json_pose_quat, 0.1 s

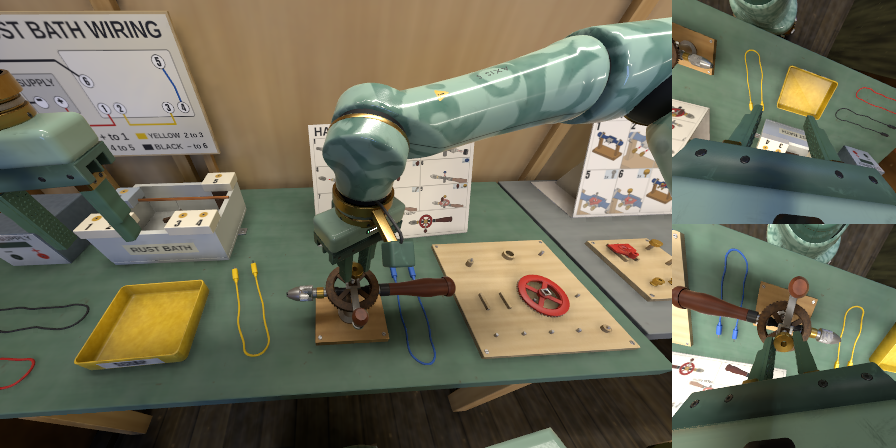R 372 -88 173, 0 1 -100, -36 93 1, 26. L 400 215 287, 0 0 -100, 2 100 0, 59. Base. Head -12 44. Camera 167 -16 477, 70 -14 -70, -20 -98 0
{"right": {"position": [0.372, -0.088, 0.173], "rotation": [0.000, 0.183, -0.983, -0.003], "gripper": 0.026}, "left": {"position": [0.400, 0.215, 0.287], "rotation": [0.001, -0.009, -1.000, -0.001], "gripper": 0.059}, "base": [0.000, 0.000, 0.000], "head": [-0.201, 0.768]}

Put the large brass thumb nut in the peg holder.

{"right": {"position": [0.374, -0.111, 0.191], "rotation": [0.000, 0.152, -0.988, -0.003], "gripper": 0.018}, "left": {"position": [0.385, 0.172, 0.264], "rotation": [0.001, -0.029, -1.000, -0.001], "gripper": 0.037}, "head": [-0.199, 0.768]}
